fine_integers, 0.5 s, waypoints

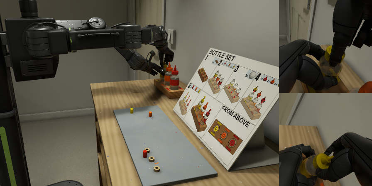R 692 -13 124, -1 -1 -100, 91 42 -1, 16, tips 11 20 104, 13 59 105, 5 37 60, -8 34 54, -18 33 48. L 689 -11 80, 75 -33 -57, -40 -92 1, 39, tips 13 -14 104, 21 -65 105, 6 -66 105, -9 -36 47, -18 -35 42. Base. Camera 2 -1088 406, 42 85 -33, 89 -45 0
69151,-1326,12436,-16856,-26463,148,1558,1128,1979,10403,1280,5908,10490,492,3688,6016,-798,3355,5384,-1776,3283,4828,68860,-1105,7982,25657,-5366,13435,3850,1315,-1426,10432,2065,-6498,10512,607,-6575,10515,-868,-3635,4703,-1827,-3536,4245,0,0,0

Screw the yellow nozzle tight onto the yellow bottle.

69309,-1238,12376,-27351,-15308,-37,58,1487,3990,9824,1574,3789,9790,496,3692,5543,-794,3352,5042,-1725,3284,4472,68960,-1033,7781,25667,-5349,13405,2365,1681,-5408,8820,1803,-4353,9922,461,-4440,9816,-899,-3576,4681,-1791,-3537,4235,-3,-8,-2
